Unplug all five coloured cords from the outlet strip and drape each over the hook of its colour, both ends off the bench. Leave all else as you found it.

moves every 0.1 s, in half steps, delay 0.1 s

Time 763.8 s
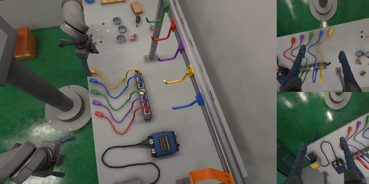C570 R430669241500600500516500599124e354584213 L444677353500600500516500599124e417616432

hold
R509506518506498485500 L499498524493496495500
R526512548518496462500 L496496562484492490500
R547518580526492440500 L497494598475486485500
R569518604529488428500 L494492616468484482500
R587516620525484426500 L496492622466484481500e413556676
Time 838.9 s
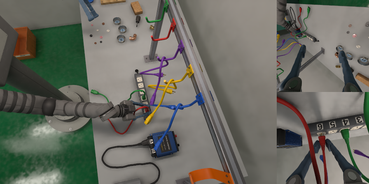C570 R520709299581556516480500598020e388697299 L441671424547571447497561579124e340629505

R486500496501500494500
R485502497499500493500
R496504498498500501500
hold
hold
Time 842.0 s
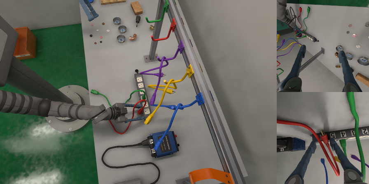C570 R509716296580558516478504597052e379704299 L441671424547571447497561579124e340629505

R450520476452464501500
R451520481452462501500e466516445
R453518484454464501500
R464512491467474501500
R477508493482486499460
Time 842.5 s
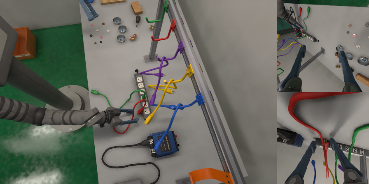C570 R499719292576563515455534583052e372707288 L441671424547571447497561579124e340629505

R487504497493494501460
R496502498498498501460
hold
R500500500500500500460
R500500500500500500477
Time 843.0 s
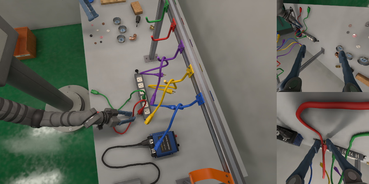C570 R497720291575564515452538579009e370708285 L441671424547571447497561579124e340629505

hold
hold
hold
hold
R472476494495498497500
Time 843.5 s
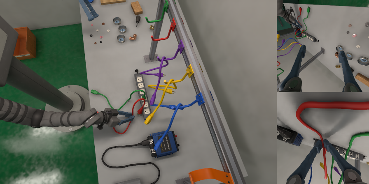C570 R497720291575564515452538579006e370708285 L441671424547571447497561579124e340629505

R444452488489494493500
R426426485484492490500
R429410485483488488500
R440394489479486486500e477504472
R451380491473484483500e495498471
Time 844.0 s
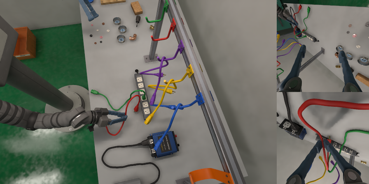C570 R487710289578561513451547574006e363710282 L441671424547571447497562579124e340629505

R459370494471482480500e509492467
R468366498471482480500e522486464
R472366510470482478500e532482466
R476370522468482480500e541478472
R482374538467480478500e549476481
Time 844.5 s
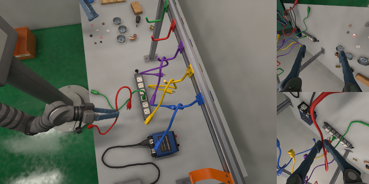C570 R478682288585552511451568555006e364708276 L441671424547571447497561579124e340629505

R487380551467480478500e555474489
R493386568467480478500e561472499
R497390579467480478500e567468510
R502394591467480478500e571466517
R504396597466480476500e573462523
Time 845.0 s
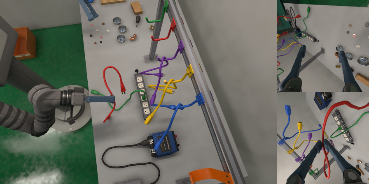C570 R476658301590541512457585530006e376703274 L441671424547571447497561579124e340629505

R504398600466480476500
R504398600468478477500
R505400599468478477500
R510402598468480477500
R520408592470482478500
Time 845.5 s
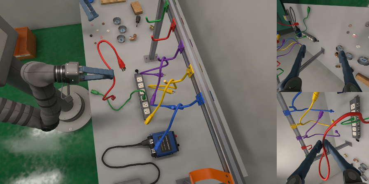C570 R477637321594530517469595502006e392694280 L441671424547571447497561579124e340629505

R535414588471482480500
R553422581474482480500
R569428575475484482500
R582434570476486483500
R591440565479486484500
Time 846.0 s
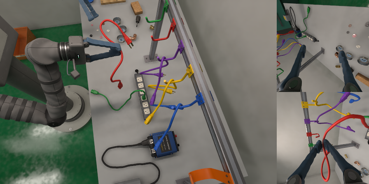C570 R487621338595521522483597480006e406680283 L441671424547571447497561579124e340629505

R597444563480486485500e546426506
R597446560481486487500
R594454553484488487500
R592464544488492489500
R591478529494494492500
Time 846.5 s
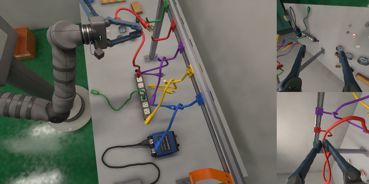C570 R506610351595516528494594465006e416664285 L441671424547571447497561579124e340629505

R590490522
R579502518
R564514522
R542532533
R523548538
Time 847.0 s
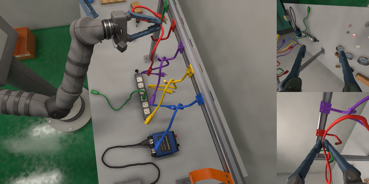C570 R522609357594514529497593463006e420655288 L441671424547571447497561579124e340629505

R513568536
R510582525
R511590517500500500500
R510596512
R511598504
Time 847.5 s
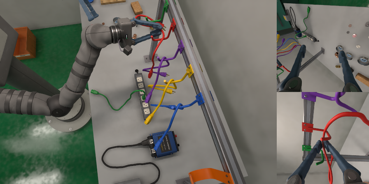C570 R525624363595514529497593463006e418660291 L441671424547571447497561579124e340629505

R509598495
R510596484
R508590478
R506564482
hold
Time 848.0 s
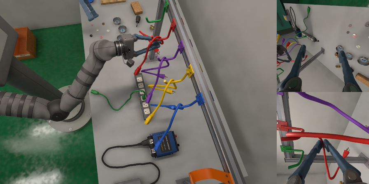C570 R527643361595514529498593463006e414669288 L441671424547571447497561579124e340629505

hold
R500504497
hold
hold
hold
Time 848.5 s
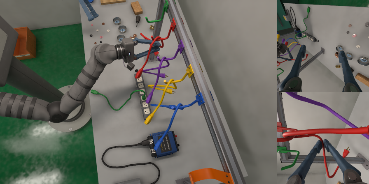C570 R527645360595514529498593463006e412671287 L441671424547571447497561579124e340629505

hold
hold
hold
hold
hold
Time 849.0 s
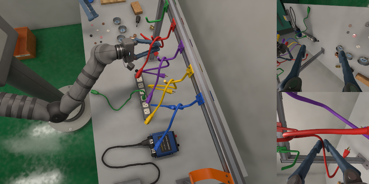C570 R527646360595514529498593463006e412671287 L441671424547571447497561579124e340629505

R500500500500500500540
R500500500500500500540
R500500500500500500540
R500500500500500500540
R500500500500500500540
R500500500500500500530
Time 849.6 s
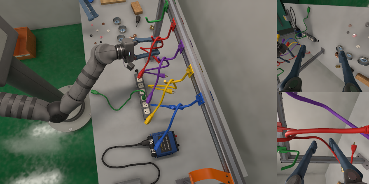C570 R527646360595514529498593463046e412671287 L441671424547571447497561579124e340629505

hold
hold
hold
hold
R496500498
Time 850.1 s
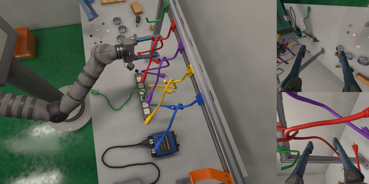C570 R527646360595514529498593463076e412671287 L441671424547571447497561579124e340629505

R462500487
R419498476
R384498465
R375496463
R404498470e456548468
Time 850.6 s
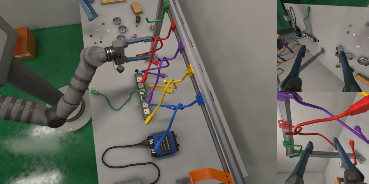C570 R514645356595514530498593463076e408677282 L441671424547571447497562579124e340629505

hold
hold
R495500497
hold
hold
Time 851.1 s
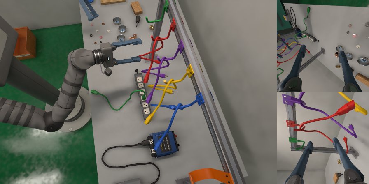C570 R505645353595514529498593463076e403683278 L441671424547571447497561579124e340629505

hold
hold
hold
R493520485520510509464
R485540469542520520500
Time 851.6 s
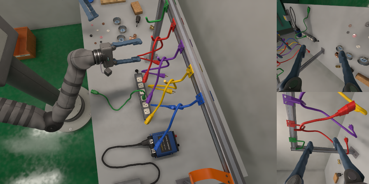C570 R505645353595514529497593463076e403683278 L441671424547571447497561579124e340629505

R478556456559526525500
R477562449564530528500
R476564448564532528500
R476564448565532530500
R476564448565532530500
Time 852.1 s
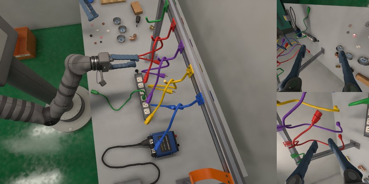C570 R501656344596522519477597505040e392694286 L441671424547571447497561579124e340629505

R476566448565532530500
R474566449565534530500
R474566449565534530500
R474564449565532530500
R473564450562532529500
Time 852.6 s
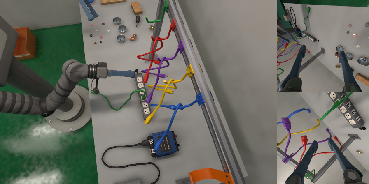C570 R495669333593535512465576554040e380703300 L441671424547571447497561579124e340629505

R473566450562532529500e462512554
R474566452564532531500e471510531
R473566450565532530500e478510505
R474564452565532530500e483508504
R474564452565530530500e483508495
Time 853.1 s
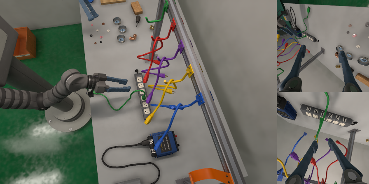C570 R490683323586549511469535588040e372706309 L441671424547571447497561579124e340629505

R476560455561528528500e485506504
R482542465542520520500e489502506
R489524483523512512500e496500508
R495508494
hold
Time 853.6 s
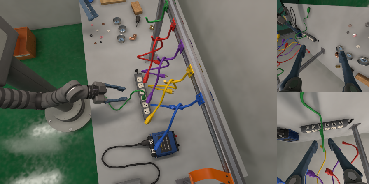C570 R486692316581557516480501598040e369707309 L441671424547571447497561579124e340629505

hold
R500500500
R518514503
R552536510
R578556511500500500491
R590562512
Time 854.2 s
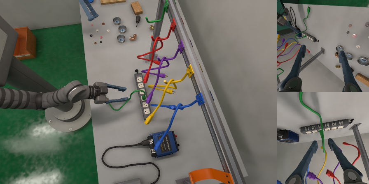C570 R489694316580558516481500598040e370707309 L441671424547571447497561579124e340629505

R586560508
R581556504
R572552501
R565544501
R557540503
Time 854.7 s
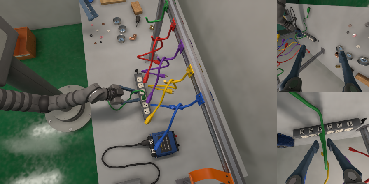C570 R506706318580558516481500598031e378703304 L441671424547571447497561579124e340629505

R551534505
R541528506
R528518506
R515510503
hold
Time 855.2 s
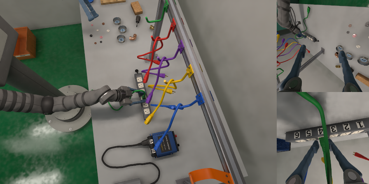C570 R515713319580558516481500598031e384700302 L441671424547571447497561579124e340629505

hold
hold
R500500500500500500469
hold
hold
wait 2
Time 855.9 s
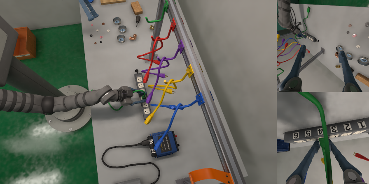C570 R517714320580558516480500598022e385700302 L441671424547571447497561579124e340629505

hold
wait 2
R491494495501500494500
R486488496501500492500
R497488497500500500500
R510488500497500513500
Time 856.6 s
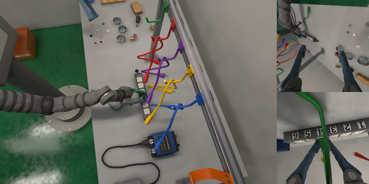C570 R517714320582555516480500598021e383701301 L441672424547571447497561579124e340629505

R500488497499500506500
R489486496502500493500
R497486497501500494500
R509486498498500504500
R500486497498500501500
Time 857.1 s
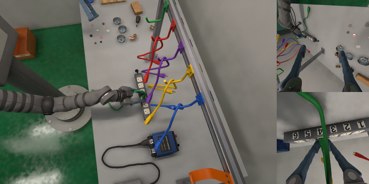C570 R517713320580557516480500598021e384700302 L441671424547571447497561579124e340629505

R489484496501502492500
R497484497501502494500
R510484500498500504500
R500484497500500503500
R489482496501500492500
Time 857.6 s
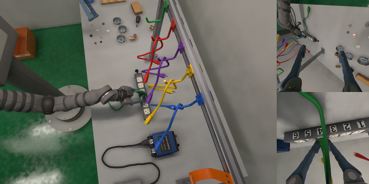C570 R517713320579559516481500598021e385700302 L441671424547571447497561579124e340629505

R497482497501500494500
R510482500498500504500
R500482497500500503500
R489480496501500492500
R497480497501500494500
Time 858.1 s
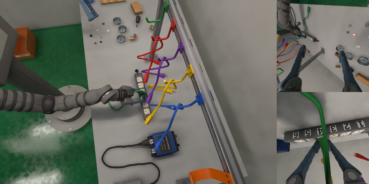C570 R517713320579559516480500598021e386699302 L441672424547571447497561579124e340629505

R510482500498500504500
R500482497498500501500
R489480496502500490500
R499480498502500493500
R510480500498500504500
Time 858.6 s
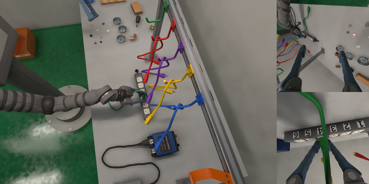C570 R516713320581557516480500598021e385700302 L441672424547571447497561579124e340629505

R502480499498500501500
R491480495501502492500
R500478497502502493500
R510480500498500504500
R502480499498500501500
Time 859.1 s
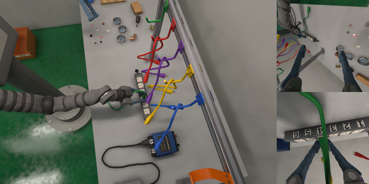C570 R516713319580558516481500598021e384700302 L441671424547571447497561579124e340629505

R492478496502500490500
R499478498502500493500
R513476500498500504500
R510476500498500507500
R502474499500500497500
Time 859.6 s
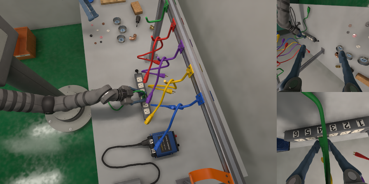C570 R517712320578560516480500598021e385699302 L441671424547571447497561579124e340629505

hold
R497474497
hold
hold
R502482499
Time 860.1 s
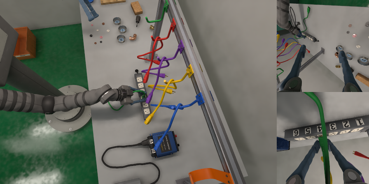C570 R516711319579559516480500598021e385699302 L441671424547571447497561579124e340629505

hold
hold
hold
hold
R495496497499500493500
R489498496501500492500
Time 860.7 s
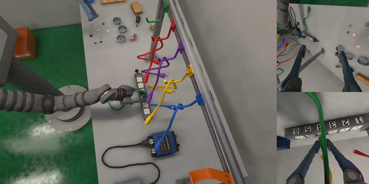C570 R516709319580558516480500598020e386699302 L441671424547571447497561579124e340629505

R503498497500500500500
R516502500498500510500
R507500499498500504500
R492496496499500493500
R497496497499500496500
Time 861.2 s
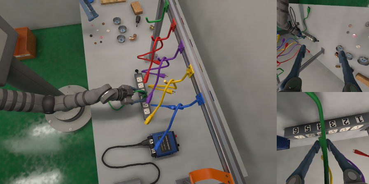C570 R517709319579559516480500598021e387698302 L441671424547571447497561579124e340629505

R511498501498500507500
R504498499498500504500
R489494496502502493500
R486494496501500492500
R499496498500500500500
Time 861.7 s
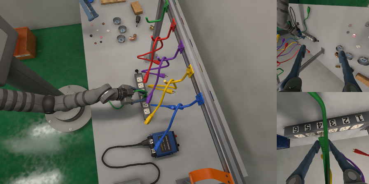C570 R517708319581557516481500598021e386699302 L441671424547571447497561579124e340629505

hold
R506498501498500504500
hold
hold
hold
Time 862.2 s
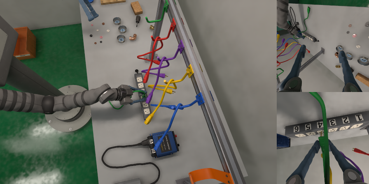C570 R516707319580557516481500598020e386699302 L441671424547571447497561579124e340629505

hold
R501488502
R497476500
R473474496
R447484492
R437506489
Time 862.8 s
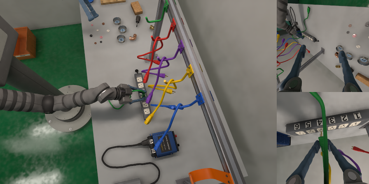C570 R514704319581557516481500598020e386699303 L441671424547571447497561579124e340629505

R446530490
R468554492
R483568495
R493560498
R497540500500500500531
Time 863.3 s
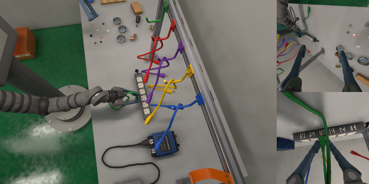C570 R506713317580557516481500598020e376705302 L441671424547571447497561579124e340629505

hold
R500508500
hold
R500502500
hold
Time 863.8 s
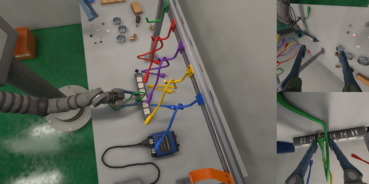C570 R506716317580557516481500598051e375706301 L441671424547571447497561579124e340629505

hold
hold
hold
R477508506502502506500
R453516512503504510500
R436520510506506513500
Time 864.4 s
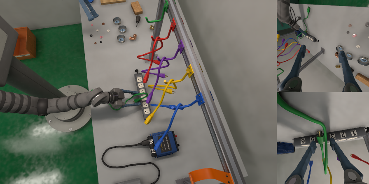C570 R504717318580558516481499598052e374706301 L441671424547571447497561579124e340629505

R437520505504506515500
R453516499504506512500
R472512500
R487506500
hold
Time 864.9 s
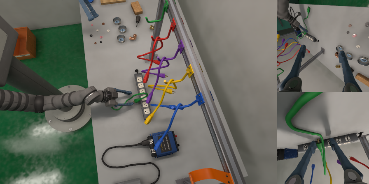C570 R494720318576564515485495599052e367708306 L441671424547571447497561579124e340629505

hold
R500500500500500500460
R500500500500500500460
R500500500500500500460
R500500500500500500460
R500500500500500500472
